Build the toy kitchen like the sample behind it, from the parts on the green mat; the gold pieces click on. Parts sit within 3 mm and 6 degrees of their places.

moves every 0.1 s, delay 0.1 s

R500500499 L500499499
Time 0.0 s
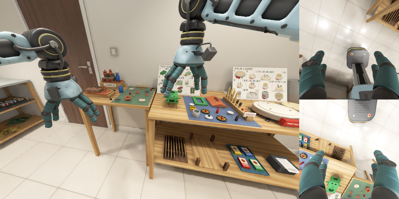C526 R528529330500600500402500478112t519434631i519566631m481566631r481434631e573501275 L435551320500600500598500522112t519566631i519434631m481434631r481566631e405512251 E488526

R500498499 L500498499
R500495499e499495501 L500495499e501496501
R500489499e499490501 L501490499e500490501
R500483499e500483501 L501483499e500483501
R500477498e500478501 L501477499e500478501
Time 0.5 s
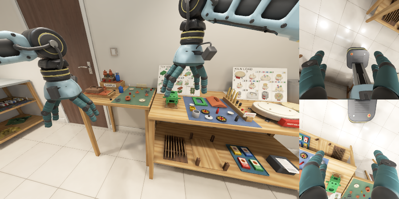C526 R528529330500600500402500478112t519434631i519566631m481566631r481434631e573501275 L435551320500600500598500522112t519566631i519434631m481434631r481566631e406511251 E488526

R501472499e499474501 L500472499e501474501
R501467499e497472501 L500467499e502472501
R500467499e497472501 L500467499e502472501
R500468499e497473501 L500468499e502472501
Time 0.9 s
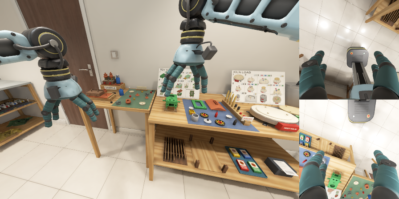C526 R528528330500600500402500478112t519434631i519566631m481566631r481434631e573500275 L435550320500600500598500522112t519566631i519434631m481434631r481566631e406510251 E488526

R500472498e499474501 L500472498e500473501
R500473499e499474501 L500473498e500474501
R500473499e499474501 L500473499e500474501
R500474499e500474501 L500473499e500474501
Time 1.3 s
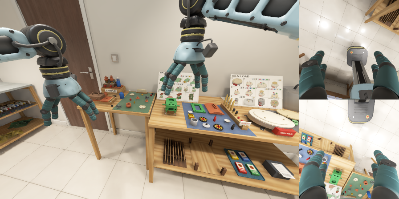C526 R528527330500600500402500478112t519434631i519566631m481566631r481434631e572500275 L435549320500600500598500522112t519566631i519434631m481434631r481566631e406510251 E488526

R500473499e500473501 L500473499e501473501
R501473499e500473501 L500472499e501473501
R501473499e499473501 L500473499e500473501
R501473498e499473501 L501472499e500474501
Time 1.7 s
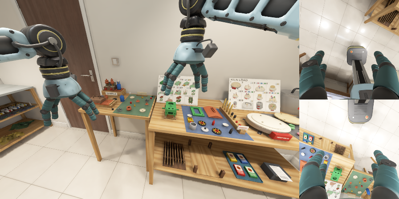C526 R528527330500600500402500478112t519434631i519566631m481566631r481434631e573500275 L435549320500600500598500522112t519566631i519434631m481434631r481566631e406510251 E488526

R500472498e499473501 L501472499e500474501
R500472498e499473501 L500472499e501473501
R500472499e499473501 L500473499e501473501
R500473499e499473501 L500473498e500473501
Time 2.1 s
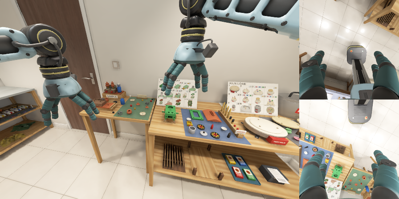C526 R528527330500600500402500478112t519434631i519566631m481566631r481434631e573501275 L435549320500600500598500522112t519566631i519434631m481434631r481566631e406511251 E488526

R500473499e499473501 L500473498e500473501
R500473499e499473501 L500473498e500474501
R500473499e499474501 L500473499e501474501
R500473499e500474501 L501473499e501474502
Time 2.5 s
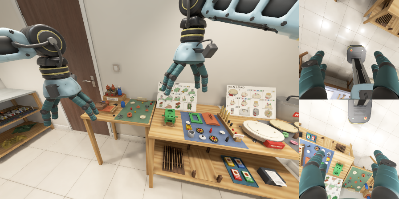C526 R528528330500600500402500478112t519434631i519566631m481566631r481434631e572500275 L435550320500600500598500522112t519566631i519434631m481434631r481566631e406510251 E488526

R500474498e500474501 L501474499e500474501
R501476498e502474501 L500476499e499474501
R501481498e502476501 L500481499e499477501
R501486499e501483501 L500486499e499483501
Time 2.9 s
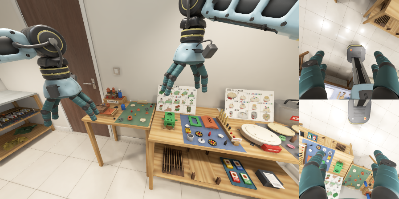C526 R528528330500600500402500478112t519434631i519566631m481566631r481434631e573500275 L435550320500600500598500522112t519566631i519434631m481434631r481566631e406510251 E488526

hold
hold
hold
hold
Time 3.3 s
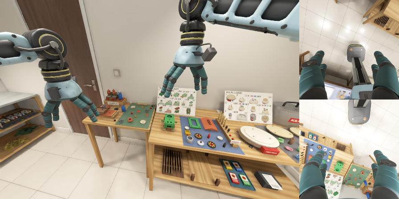C526 R528529330500600500402500478112t519434631i519566631m481566631r481434631e573501275 L435551320500600500598500522112t519566631i519434631m481434631r481566631e405512251 E488526

R500499498
hold
hold
B501500500
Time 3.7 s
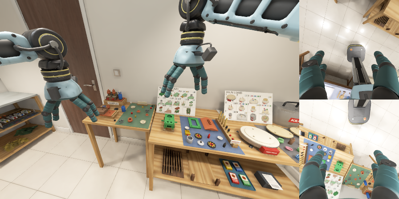C526 R528529330500600500402500478112t519434631i519566631m481566631r481434631e573501275 L435551320500600500598500522112t519566631i519434631m481434631r481566631e405512251 E488526

B504502500
B509504501
B514506501
B519508502
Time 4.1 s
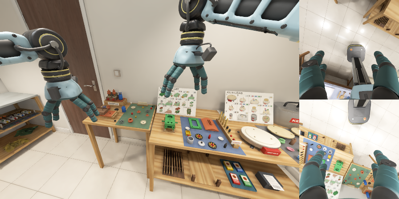C526 R528529330500600500402500478112t519434631i519566631m481566631r481434631e573502276 L435551321500600500598500522112t519566631i519434631m481434631r481566631e405512252 E488526

B523510502
B528512502
B532514502
B536515503
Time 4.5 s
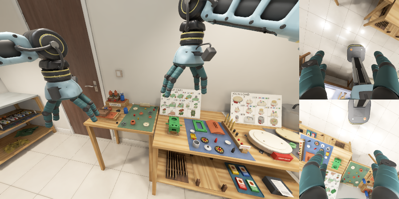C526 R528529330500600500402500478112t519434631i519566631m481566631r481434631e573501275 L435551320500600500598500522112t519566631i519434631m481434631r481566631e405512251 E488526

B539517504
B543518504
B547520503
B550521504
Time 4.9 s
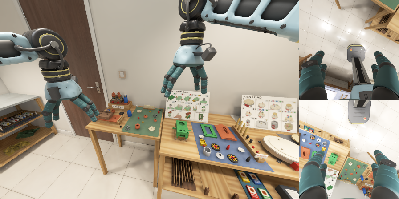C526 R528529330500600500402500478112t519434631i519566631m481566631r481434631e573501275 L435551320500600500598500522112t519566631i519434631m481434631r481566631e405512251 E488526

B552523504
B554524505
B557524505
B558525505
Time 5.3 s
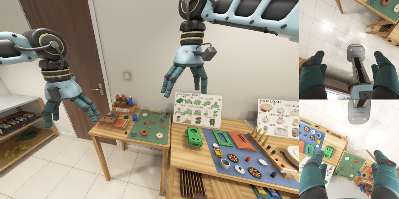C526 R528529330500600500402500478112t519434631i519566631m481566631r481434631e575501272 L435551320500600500598500522112t519566631i519434631m481434631r481566631e408512249 E488526

B559525504
B560526504
B561526505
B561526506
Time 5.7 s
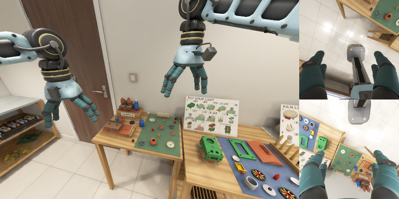C526 R528529330500600500402500478112t519434631i519566631m481566631r481434631e573501275 L435551320500600500598500522112t519566631i519434631m481434631r481566631e405512251 E488526

B560526505
B560526505
B559526505
B557525505
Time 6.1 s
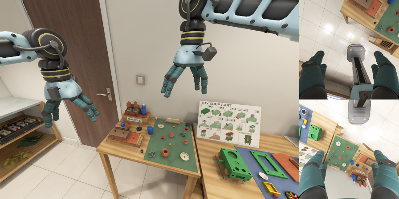C526 R528529330500600500402500478112t519434631i519566631m481566631r481434631e573501275 L435551320500600500598500522112t519566631i519434631m481434631r481566631e405511251 E488526

B555524504
B553522504
B551521504
B548520504
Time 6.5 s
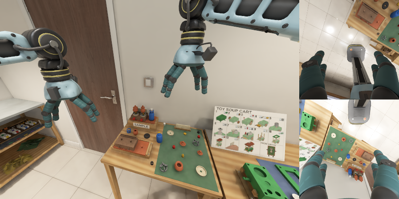C526 R528529330500600500402500478112t519434631i519566631m481566631r481434631e574501274 L435551320500600500598500522112t519566631i519434631m481434631r481566631e406511250 E488526

L501499498 B545520504
B541518503
B538516503
B534514503
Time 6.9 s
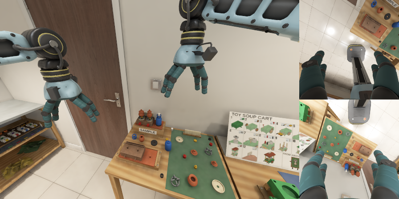C526 R528529330500600500402500478112t519434631i519566631m481566631r481434631e575501272 L435551320500600500598500522112t519566631i519434631m481434631r481566631e407511249 E488526

B529513503
B525511502
B521509501
B516507501
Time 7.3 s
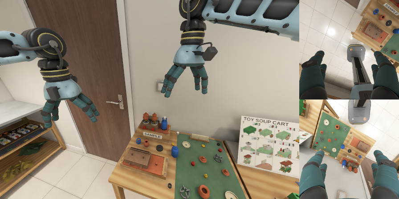C526 R528529330500600500402500478112t519434631i519566631m481566631r481434631e574501274 L435551320500600500598500522112t519566631i519434631m481434631r481566631e406511250 E488526

B511505501
B506503501
hold
hold
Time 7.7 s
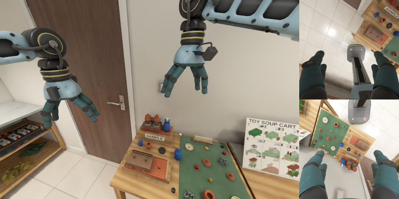C526 R528529330500600499402500478112t519434631i519566631m481566631r481434631e574501274 L435551320500600500598500522112t519566631i519434631m481434631r481566631e406511250 E488526

hold
hold
hold
hold
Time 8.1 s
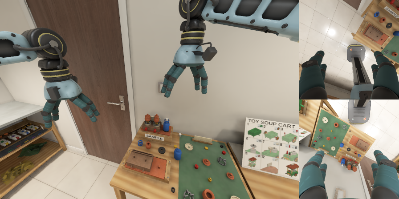C526 R528529330500600500402500478112t519434631i519566631m481566631r481434631e573501275 L435551320500600500598500522112t519566631i519434631m481434631r481566631e405512251 E488526

hold
hold
E500501
E492514
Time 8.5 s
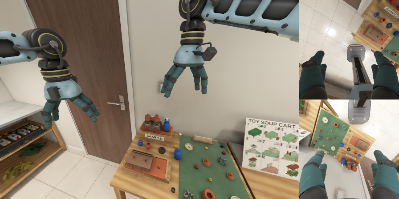C526 R528529330500600500402500478112t519434631i519566631m481566631r481434631e573501275 L435551320500600500598500522112t519566631i519434631m481434631r481566631e405511251 E488526

E476541
E458571
E447591
E447591
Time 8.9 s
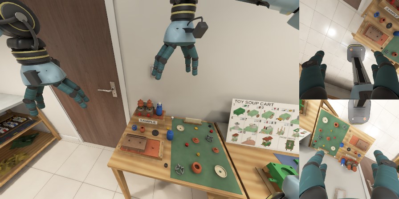C539 R514524335500600500406500465112t519434631i519566631m481566631r481434631e566496286 L423546312500600500594500535112t519566631i519434631m481434631r481566631e403506239 E480539

E460568
hold
hold
hold
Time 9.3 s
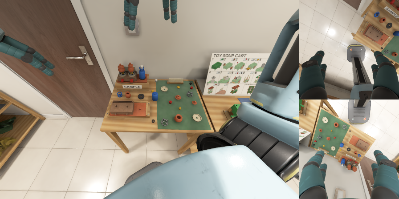C553 R499519338500600500412500453112t519434631i519566631m481566631r481434631e558492297 L412541304500600500588500547112t519566631i519434631m481434631r481566631e403502229 E472552

hold
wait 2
R502502499t500501500i500499500m500499500r500501500 L500501497
R509513498500496500500t500512500i500488500m500488500r500512500e515507508 L498507488
R518526497500492500500e531516515 L496515478
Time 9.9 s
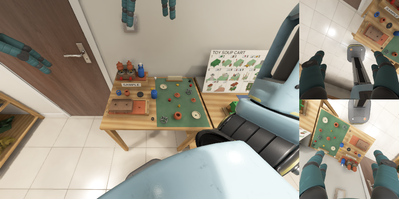C553 R500521338500600500412500452110t519437632i519563632m481563632r481437632e559492298 L412542303500600500588500547112t519566631i519434631m481434631r481566631e402502228 E472553

R529540495500487500500t500511500i500489500m500489500r500511500e547529523 L494520469
R536550494500483500500t500510499i500490499m500490499r500510499e554541527 L494523465e477514470
R539555494500481500500t500511500i500490500m500490500r500510500e554551528 L493524464e475520470
R540557494500479500500t500511500i500489500m500489500r500511500e551555523 L493525464e475523470
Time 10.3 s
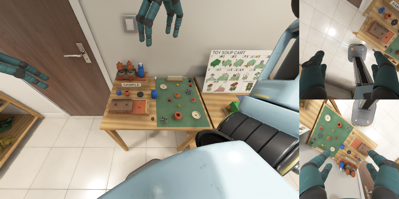C553 R510536337500600500422500437081t519452631i519549631m481549631r481451631e576504306 L409549292500600500588500547112t519566631i519434631m481434631r481566631e395506218 E472553

R540557495500478500500t500511500i500489500m500489500r500511500 L492526464e475527471
R540557494500477500500t500505500i500491500m500491500r500509500 L492526463e478529471
R539557493500476500500t500504500i500496500m500496500r500504500 L492525462
R538556493500476499500t500501500 L492525462
